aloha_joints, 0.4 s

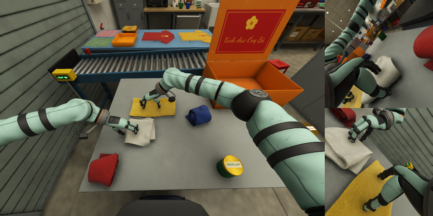R joints 94 27 -77 59 133 -62 -34, 594 63 26, 0 4 -100, -1 100 4, 74, tips 12 -5 104, 18 80 107, 4 83 105. L joints 60 76 -58 115 133 -50 -46, 441 152 25, 0 -24 -97, -1 97 -24, 50, tips 13 -8 105, 17 -70 105, 4 -71 105. Torso joints 150. Base. Head 0 36. Camera 212 2 475, 64 0 -77, 0 -100 0
[1.047, 1.326, -1.019, 2.011, 2.326, -0.865, -0.806, 0.62, 0.013, -0.008, 0.105, 0.017, -0.070, 0.105, 0.004, -0.071, 0.105, 1.647, 0.466, -1.350, 1.037, 2.314, -1.076, -0.597, 0.92, 0.012, -0.005, 0.104, 0.018, 0.080, 0.107, 0.004, 0.083, 0.105, 0.150, 0.000, 0.000, 0.000, 0.001, 0.621]

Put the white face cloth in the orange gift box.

[1.047, 1.326, -1.019, 2.011, 2.326, -0.866, -0.806, 0.62, 0.013, -0.008, 0.105, 0.017, -0.070, 0.105, 0.004, -0.071, 0.105, 1.646, 0.476, -1.352, 1.057, 2.308, -1.069, -0.588, 0.92, 0.012, -0.005, 0.104, 0.019, 0.084, 0.106, 0.003, 0.083, 0.105, 0.150, 0.000, 0.000, 0.000, 0.001, 0.621]
